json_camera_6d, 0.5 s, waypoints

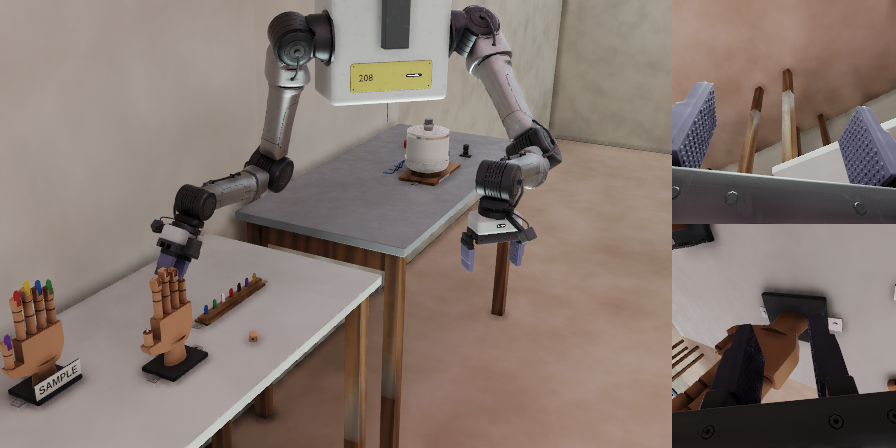R -379 113 1783, -33 94 -10, 43 24 87, 36. L 315 74 1583, 0 93 38, -96 10 -25, 94. Camera 1719, 0 -93 -38
{"right": {"position": [-0.379, 0.113, 1.783], "rotation": [-0.842, -0.245, 0.480, 0.428, 0.240, 0.872], "gripper": 0.036}, "left": {"position": [0.315, 0.074, 1.583], "rotation": [0.267, 0.367, -0.891, -0.964, 0.098, -0.248], "gripper": 0.094}}

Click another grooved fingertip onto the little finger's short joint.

{"right": {"position": [-0.391, 0.138, 1.830], "rotation": [-0.449, -0.042, 0.892, 0.865, 0.229, 0.446], "gripper": 0.036}, "left": {"position": [0.315, 0.074, 1.583], "rotation": [0.268, 0.367, -0.891, -0.963, 0.099, -0.250], "gripper": 0.094}}
